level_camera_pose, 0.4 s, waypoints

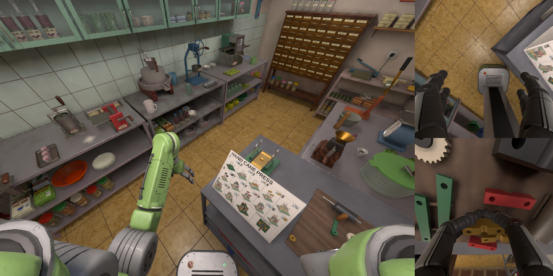R 777 797 -28, 21 96 -19, 68 0 74, 0, tips 18 -9 146, 18 4 146, -18 46 147, -18 -47 147. L -147 619 324, 0 100 0, 100 0 -1, 126, tips 18 74 147, 18 -74 147, -18 -74 147, -18 74 147. Base. Camera 833, 0 72 69, 100 0 0
R694699243521596481568500574000t500500500i500500500m500500500r500500500 L463655331500600500600500499126t500500500i500500500m500500500r500500500 B500500500

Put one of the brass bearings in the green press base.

R689687253524596486551500586000t500502499i500496498m500495500r500505500
